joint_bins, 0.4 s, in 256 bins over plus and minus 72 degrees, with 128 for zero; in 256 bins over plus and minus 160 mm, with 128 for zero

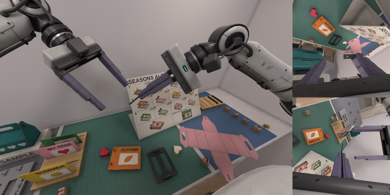R joints 76 74 -44 127 -68 66 -77, 411 -151 1076, 38 69 -62, 55 37 75, 2. L joints 102 8 -73 57 -48 101 98, 430 -62 1095, -43 -49 -76, 61 -78 15, 106. Torso joints 281. Base. Head -26 36. Camera 149 -38 1266, 73 -35 -58, -43 -90 0

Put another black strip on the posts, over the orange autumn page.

132 114 121 126 128 129 119 0 126 128 128 132 128 125 129 210 128 128 128 128 128 128
